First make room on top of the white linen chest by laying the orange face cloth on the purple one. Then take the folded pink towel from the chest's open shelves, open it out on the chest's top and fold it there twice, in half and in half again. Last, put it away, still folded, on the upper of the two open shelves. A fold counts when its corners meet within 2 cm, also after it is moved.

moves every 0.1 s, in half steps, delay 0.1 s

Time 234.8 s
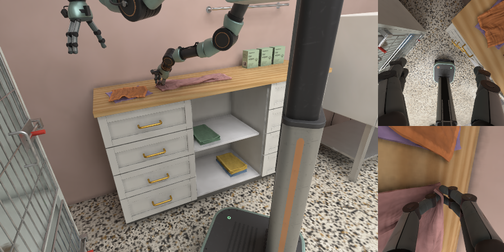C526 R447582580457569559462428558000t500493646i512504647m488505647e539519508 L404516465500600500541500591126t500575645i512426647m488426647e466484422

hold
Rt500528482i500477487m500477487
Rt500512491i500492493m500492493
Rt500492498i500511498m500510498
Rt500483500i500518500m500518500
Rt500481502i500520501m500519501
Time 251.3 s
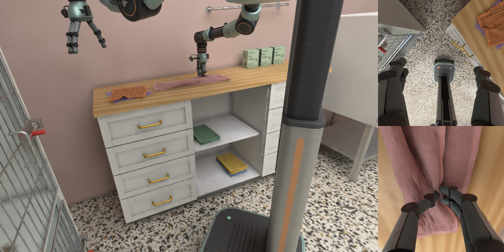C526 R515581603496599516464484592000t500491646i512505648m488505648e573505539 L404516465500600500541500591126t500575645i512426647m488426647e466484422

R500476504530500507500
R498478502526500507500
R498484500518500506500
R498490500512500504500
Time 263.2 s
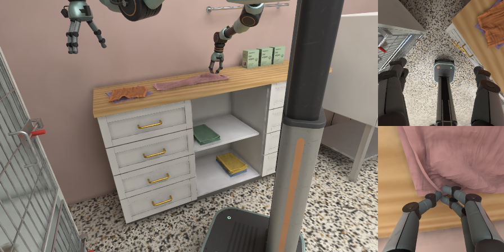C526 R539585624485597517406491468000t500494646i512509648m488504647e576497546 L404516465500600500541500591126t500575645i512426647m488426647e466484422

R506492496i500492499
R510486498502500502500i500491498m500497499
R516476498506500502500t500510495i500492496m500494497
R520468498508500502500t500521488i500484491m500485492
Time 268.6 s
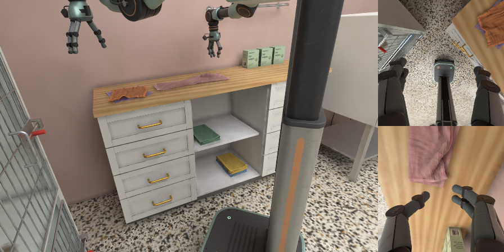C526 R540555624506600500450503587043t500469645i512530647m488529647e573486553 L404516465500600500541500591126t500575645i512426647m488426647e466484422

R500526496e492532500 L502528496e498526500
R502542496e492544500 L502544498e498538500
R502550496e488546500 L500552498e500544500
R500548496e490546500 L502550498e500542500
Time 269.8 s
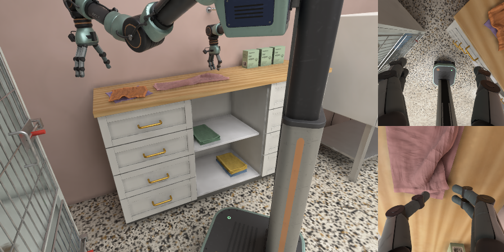C526 R540575624506600500450503587043t500469645i512530647m488529647e573507553 L404536465500600500541500591126t500575645i512426647m488426647e466505422

hold
R502504496
R500514496
R498520498
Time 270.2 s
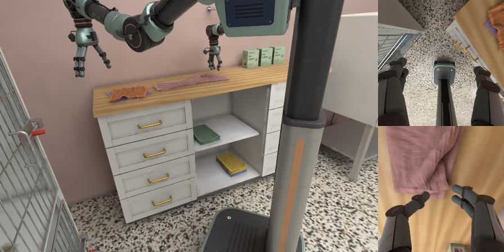C526 R540577624506600500450503587043t500469645i512530647m488529647e572507553 L404536465500600500541500591126t500575645i512426647m488426647e466505422

R498524498
R500526498
R500524498
R500520496
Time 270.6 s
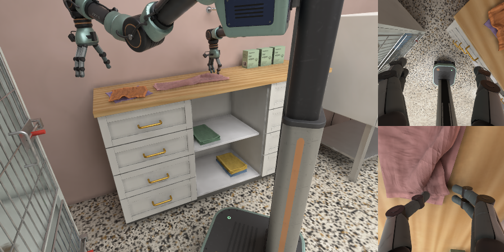C526 R539584624505600500450503587043t500469645i512530647m488529647e568509552 L404536465500600500541500591126t500575645i512426647m488426647e466505422

R500516496
R502508496
R500500496
hold
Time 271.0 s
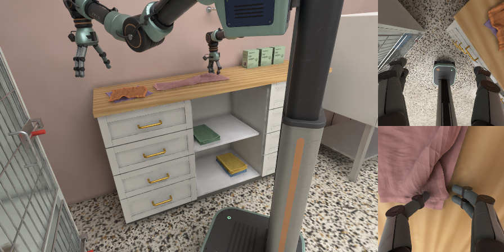C526 R539586624506600500450503587043t500469645i512530647m488529647e566509552 L404536465500600500541500591126t500575645i512426647m488426647e466505422

Rt500501501
Rt500503501i500495500m500496500
R502496494t500504501i500494500m500495500
R504496492t500505500i500494500m500495500
R506496492t500506500i500494500m500495500
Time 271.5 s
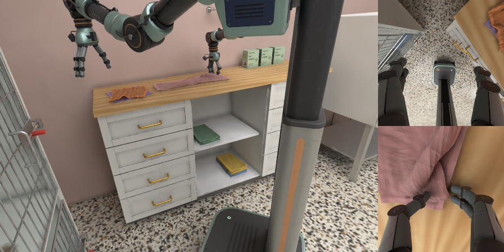C526 R539585624506600500450503587036t500472646i512525647m488526647e567509552 L404536465500600500541500591126t500575645i512426647m488426647e466505422

R506498492t500506500i500494500m500495500
R504498492t500506500i500494500m500495500
R504496492t500506500i500494500m500495500
R504496492t500506500i500494500m500495500
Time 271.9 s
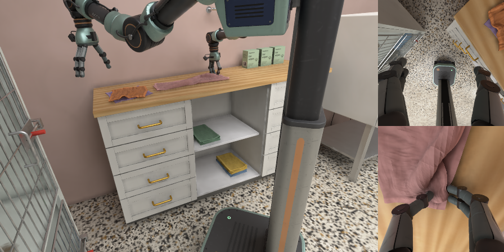C526 R540585623506600500450503587023t500479646i512518647m488520647e569510551 L404536465500600500541500591126t500575645i512426647m488426647e466505422

R504496492t500506500i500494500m500495500
R504496492t500506500i500494500m500495500
R504498492t500507499i500494499m500495500
R504498492t500507499i500493499m500495500
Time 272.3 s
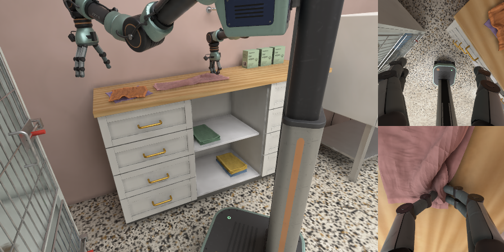C526 R540585622506600500450503586010t500486646i512512647m488514647e571510551 L404536465500600500541500591126t500575645i512426647m488426647e466505422

R504496492t500506500i500494500m500495500
R504496490t500506500i500494500m500494500
R504498490t500507499i500493499m500494499
R504498492t500503499i500491498m500493499
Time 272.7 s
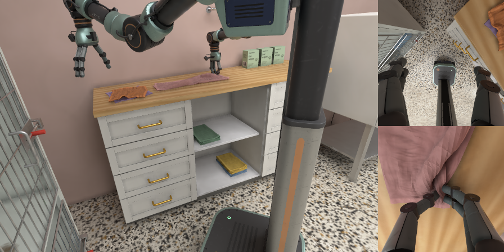C526 R541585621506600500450503586002t500490647i512509649m488510648e573510551 L404536465500600500541500591126t500575645i512426647m488426647e466505422

Ri500495498m500492499
Ri500496498
Rt500505498i500495498
R506494496504502500500t500516493i500486494m500489494
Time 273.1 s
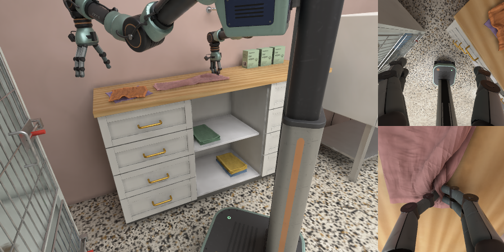C526 R541585621506600500450503587002t500488647i512508648m488507649e574510551 L404536465500600500541500591126t500575645i512426647m488426647e466505422

R510488498508504500500t500526485i500478489m500480489
R514478502512506498500t500533479i500472485m500474485
R516472502514506498500m500475486
R514474502512504500500i500474485
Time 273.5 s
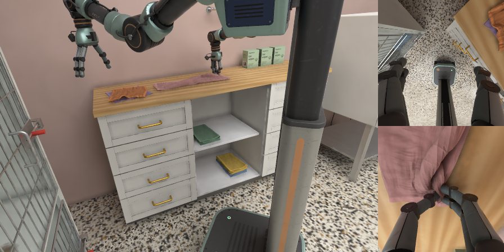C526 R543583622507600506453497588000t500491646i512505648m488506647e582508551 L404536465500600500541500591126t500575645i512426647m488426647e466505422

R510482500508504500500
R504490498504502500500
hold
hold
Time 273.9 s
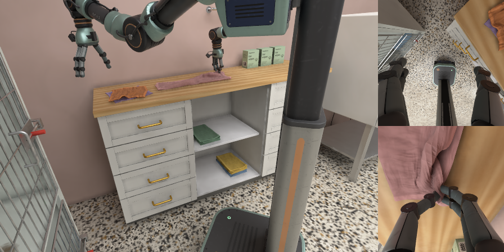C526 R545580622507599511455493589000t500491646i512505648m488506647e585507551 L404536465500600500541500591126t500575645i512426647m488426647e466505422

hold
hold
R504496492498500500500t500530481i500475486m500477486
R504498488494500498500t500520488i500485491m500485491
R504498488492500496500t500504496i500500497m500500497
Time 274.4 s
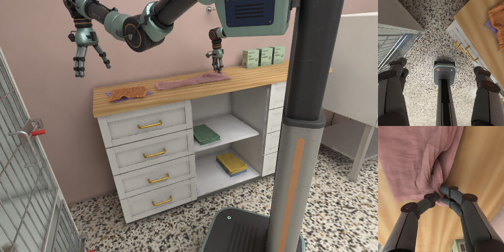C526 R545580622507599510454494589000t500491646i512506648m488506647e585507551 L404536465500600500541500591126t500575645i512426647m488426647e466505422

R504500486492500496500t500494500i500508499m500507500
R506500486492502496500t500493500i500509499m500508500
R506498488492502498500t500493501i500508500m500507501
R504498492494500498500t500497500i500504500m500504500
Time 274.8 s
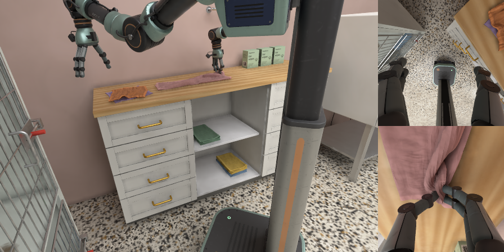C526 R546581619510599503455502589012t500485645i512514646m488514647e582508551 L404536465500600500541500591126t500575645i512426647m488426647e466505422

Ri500500501m500501500
Rt500501500i500501500m500499500
Rt500505499i500497499m500495499
Rt500509497i500494498m500492498
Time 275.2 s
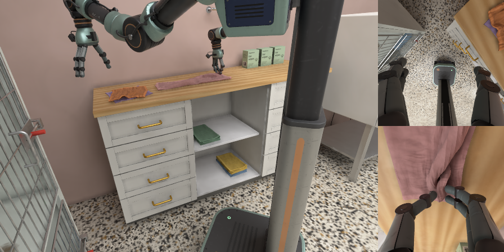C526 R546581619511599502455503589012t500485645i512515646m488514646e581508551 L404536465500600500541500591126t500575645i512426647m488426647e466505422

Rt500510496i500493497m500492497
R502496496t500505498i500495499m500496499
Rt500501500i500498500
Ri500499500m500499500
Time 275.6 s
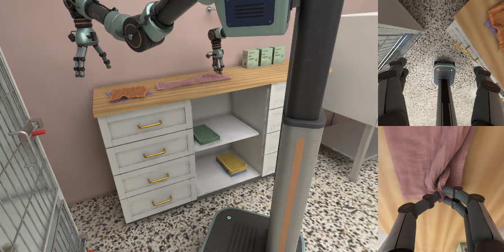C526 R546581619511599502455503589002t500491643i512511645m488509645e581508551 L404536465500600500541500591126t500575645i512426647m488426647e466505422

Rt500507497i500493498m500494498
Rt500517491i500486494m500486494
Rt500524486i500480490m500480490
hold
Rt500523486i500481491m500480490
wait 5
R502492496502502500500
R506486496504504496500
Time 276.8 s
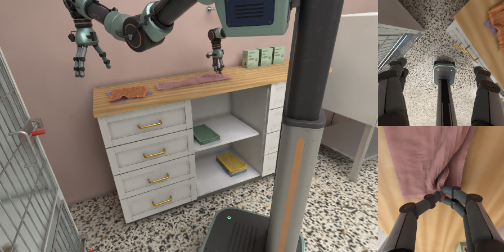C526 R546580619511599502456503590000t500493643i512509645m488508645e582508551 L404536465500600500541500591126t500575645i512426647m488426647e466505422

R512478498508508492500
R518470500514512488500
R524470505520514484500
R528484505524516483500
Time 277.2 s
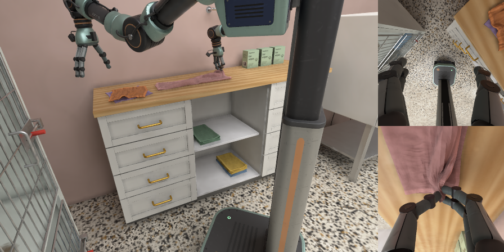C526 R549576620520597511463497593000t500493643i512509645m488508645e586505551 L404536465500600500541500591126t500575645i512426647m488426647e466505422

R526496507526514485500
R522502506526510489500
R518504506524508491500
R514504504516506494500
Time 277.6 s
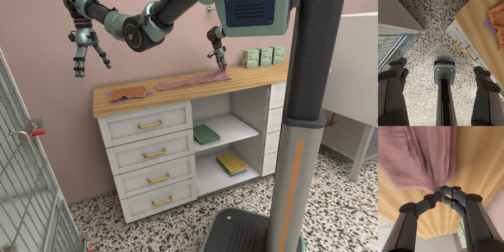C526 R554576623530591527470482594000t500493643i512509645m488508645e590505550 L404536465500600500541500591126t500575645i512426647m488426647e466505422

R508502500508502498500
R504500498504500498500
hold
hold
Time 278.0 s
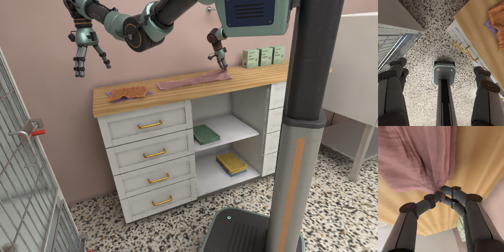C526 R555577623532590530471479593000t500493643i512508645m488508645e591506550 L404536465500600500541500591126t500575645i512426647m488426647e466505422

hold
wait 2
R502502498504498502500
R500508502508494504500
R500516508512490506500
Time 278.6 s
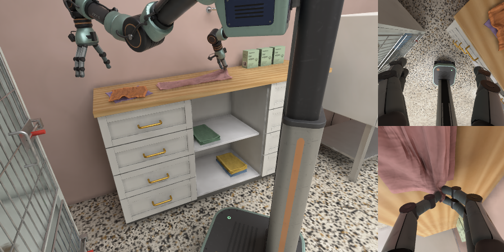C526 R555578624530589533469476592000t500493643i512509645m488508645e592506549 L404536465500600500541500591126t500575645i512426647m488426647e466505422

R500522510516488508500
R498518508514490508500
R500510504510492504500
R500504500506496502500
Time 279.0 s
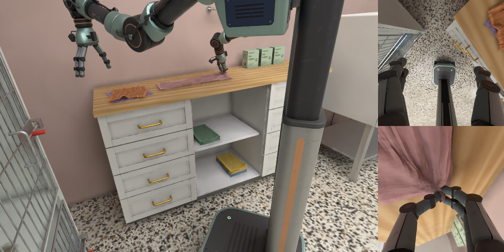C526 R554582627523587543464466587000t500494642i512509645m488508645e595506548 L404536465500600500541500591126t500575645i512426647m488426647e466505422

R500500498
hold
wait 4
R504496498
hold
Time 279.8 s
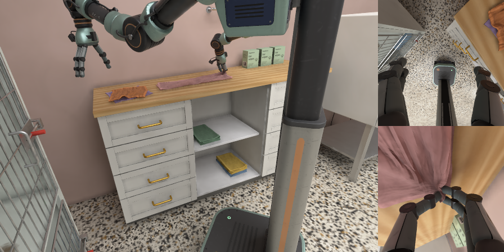C526 R554582627523587544464466587000t500494642i512509645m488508645e595506548 L404536465500600500541500591126t500575645i512426647m488426647e466505422

hold
hold
R500496500t500519489i500484492m500482491
Rt500506496i500495497m500494496
R500494502t500490502i500508501m500508501
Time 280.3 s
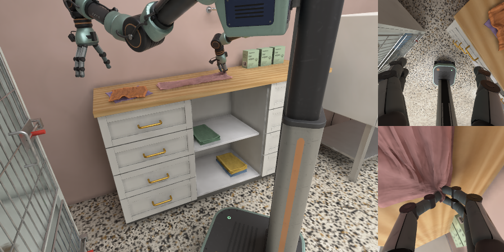C526 R554582627522587544464466587000t500493642i512509645m488508645e595506548 L404536465500600500541500591126t500575645i512426647m488426647e466505422

R500492502t500484503i500513501m500513501
R500492504t500482503i500513501m500515501
R500490504t500489502i500508501m500509501
R500484500498500500500t500497501i500503501m500503501
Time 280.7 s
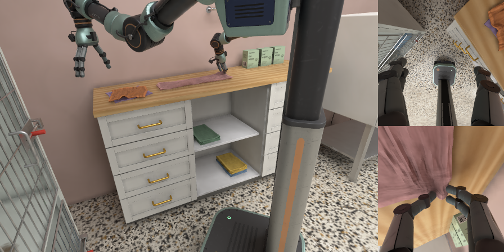C526 R554581629523587544464466587029t500476645i512522646m488522646e594507548 L404536465500600500541500591126t500575645i512426647m488426647e466505422

R500476498496498496500t500501500
R498468496488498490500m500499500
R498462494480498486500i500499500
R498462490474492483500
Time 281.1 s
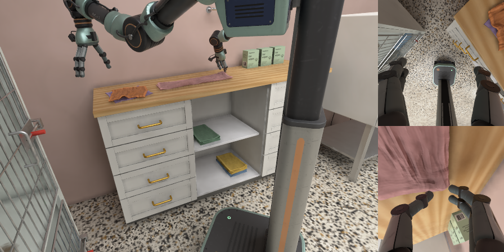C526 R553576629527588539461473588029t500477646i512523647m488522647e590506550 L404536465500600500541500591126t500575645i512426647m488426647e466505422

R498470488472488483500
R500478486472484485500
R500484484472482487500
R500486484472478489500
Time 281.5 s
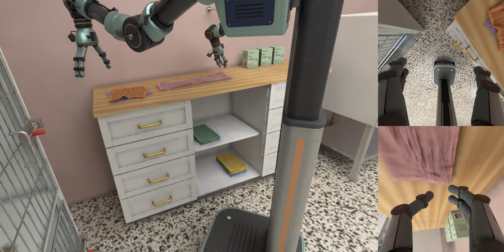C526 R553571626534591523450497587028t500477645i512522647m488522647e582508551 L404536465500600500541500591126t500575645i512426647m488426647e466505422

R498488484472476493500
R500490484472476495500
R500490484474476497500
R500490482474474499500
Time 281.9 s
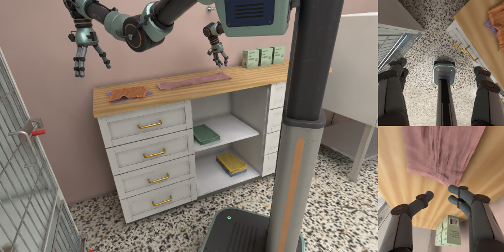C526 R552569623535593508435518573028t500477645i512522647m488522647e577508552 L404536465500600500541500591126t500575645i512426647m488426647e466505422

R500492482476472501500
R502494482476472503500
R502494482478472506500
R502494484480472508500
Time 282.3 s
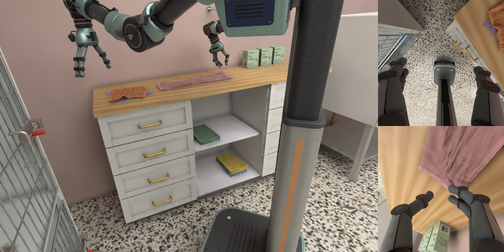C526 R552569619533595498421528554028t500477645i512522647m488522647e576507553 L404536465500600500541500591126t500575645i512426647m488426647e466505422

R500494484482470512500
R500494482482470514500
R502496482484470514500
R502496482486472514500
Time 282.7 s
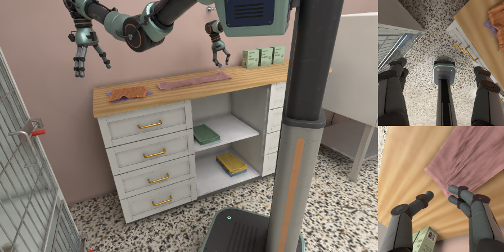C526 R552568617526596493410527534028t500477645i512522647m488522647e580504553 L404536465500600500541500591126t500575645i512426647m488426647e466505422

R502496484488474512500
R502496488492482510500
R502496492496490508500
R502496494498496504500
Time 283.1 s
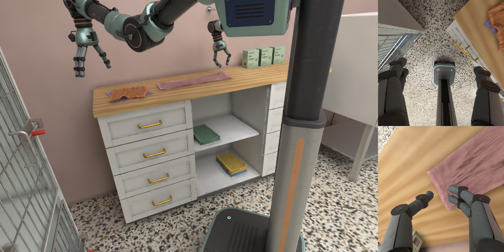C526 R552568615520597489404521516028t500477645i512522647m488522647e583502554 L404536465500600500541500591126t500575645i512426647m488426647e466505422

R502496494
hold
hold
R498496496502504500500
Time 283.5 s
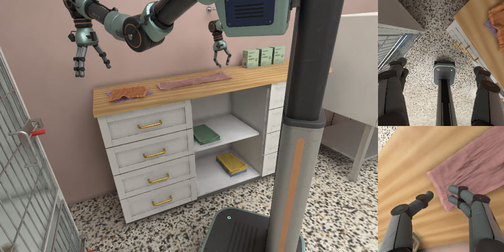C526 R552568614519598488403521515028t500477645i512522647m488522647e584502554 L404536465500600500541500591126t500575645i512426647m488426647e466505422

R492496494502508500500
R482498490504518500500
R472498485506526498500
R466496483508530498500
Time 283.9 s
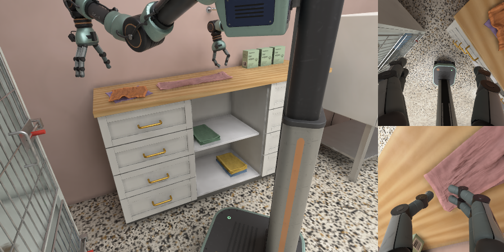C526 R548568613518598489406521528028t500477645i512522647m488522647e582504553 L404536465500600500541500591126t500575645i512426647m488426647e466505422

R462496481508534500500
R462496481508536500500
R462498483508536498500
R460498483508536498500
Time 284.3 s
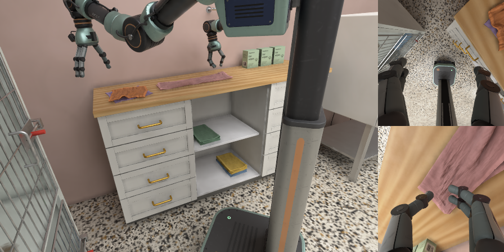C526 R539568610516598490417519552028t500477645i512522647m488522647e579506552 L404536465500600500541500591126t500575645i512426647m488426647e466505422

R460498481508534500500
R460496481508534500500
R460496481508536500500
R458496481508536500500
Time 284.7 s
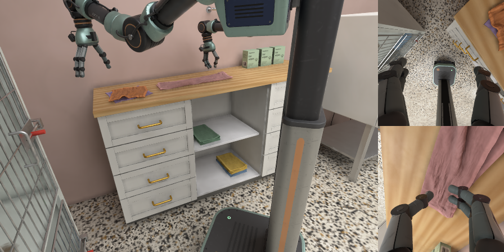C526 R530568607514599492434516573028t500477645i512522647m488522647e575510551 L404536465500600500541500591126t500575645i512426647m488426647e466505422

R458498481508536500500
R458498481506536502500
R456496481506536502500
R456496481506536500500
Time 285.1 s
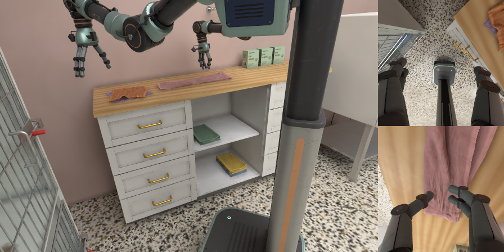C526 R521568603512599493456511589028t500477645i512522647m488522647e569513549 L404536465500600500541500591126t500575645i512426647m488426647e466505422

R456496481506534500500
R454498479508536500500
R454498479508536502500
R454496481506536502500
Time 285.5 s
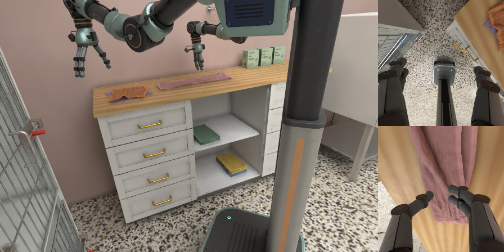C526 R510568599510599495481506598028t500477645i512522647m488522647e563516547 L404536465500600500541500591126t500575645i512426647m488426647e466505422

R454496481506536502500
R452498479506536502500
R454498479506536502500
R452498479506536502500
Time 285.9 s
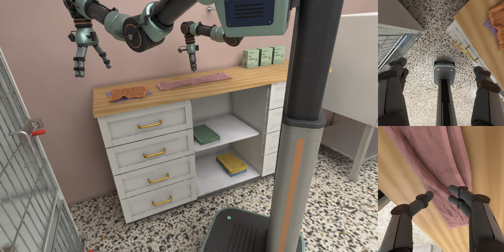C526 R500568596507600497508502600028t500477645i512522647m488522647e555519544 L404536465500600500541500591126t500575645i512426647m488426647e466505422

R452498479506536502500
R450498479504536502500
R451498477504536502500
R451500477506534504500
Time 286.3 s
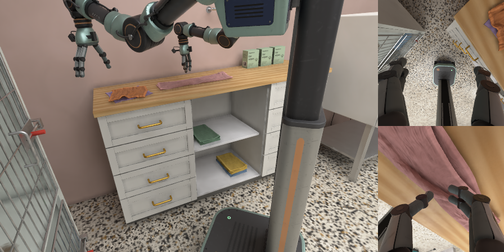C526 R489568592506600499535499594028t500477645i512522647m488522647e546520541 L404536465500600500541500591126t500575645i512426647m488426647e466505422

R448500479506534504500
R448500479504536504500
R447498477504536504500
R449500477506536504500
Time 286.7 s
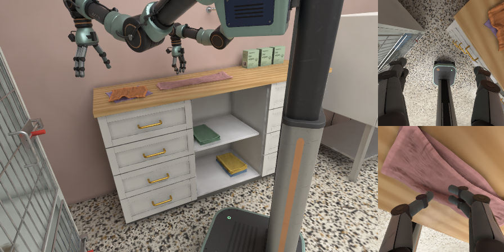C526 R477569588503600501558498581028t500477645i512522647m488522647e537520537 L404536465500600500541500591126t500575645i512426647m488426647e466505422

R447500477506536504500
R445500477504536504500
R447500477504536504500
R445500477504536506500
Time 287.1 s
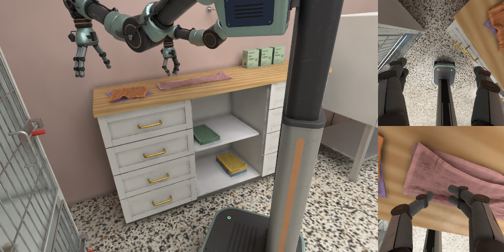C526 R464570583500600504580497559028t500477645i512522647m488522647e528518532 L404536465500600500541500591126t500575645i512426647m488426647e466505422

R445500477504536506500
R449500477504532504500
R454500479502528504500
R466498483502522504500
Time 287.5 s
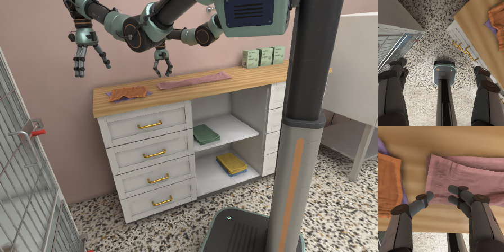C526 R454571579498600506591499541028t500477645i512522647m488522647e519514528 L404536465500600500541500591126t500575645i512426647m488426647e466505422

R480496490502514504500
R492498494
hold
R504496496
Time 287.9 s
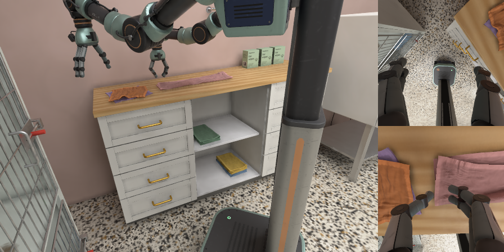C526 R450571578497600506593500536028t500477645i512522647m488522647e517513527 L404536465500600500541500591126t500575645i512426647m488426647e466505422

hold
hold
R502502498504502498500
R504508500508504496500
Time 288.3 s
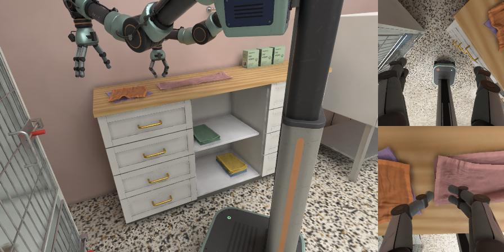C526 R451571578498600508594499535028t500477645i512522647m488522647e517513527 L404536465500600500541500591126t500575645i512426647m488426647e466505422

R504516500514504492500
R504526500520506490500
R502536498520506492500
R504540500516506496500
